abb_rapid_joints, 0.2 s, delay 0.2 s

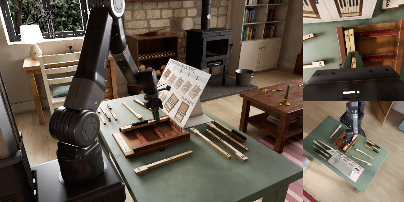R joints -38 40 104 -14 28 -127, 468 209 56, 17 -1 -98, -4 -100 0, 11. Torso joints 431. Base. Camera -6 -685 581, 41 82 -39, 89 -46 -3
MoveAbsJ [-38.2,40.3,104.5,-13.8,28.3,-127.5], vmax, fine, tool0;
g_MoveTo 11.2;
Set_torso [430.6];
Set_base [0.0,0.0,0.0];

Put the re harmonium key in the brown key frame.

MoveAbsJ [-38.1,40.1,104.4,-13.9,28.6,-127.5], vmax, fine, tool0;
g_MoveTo 26.2;
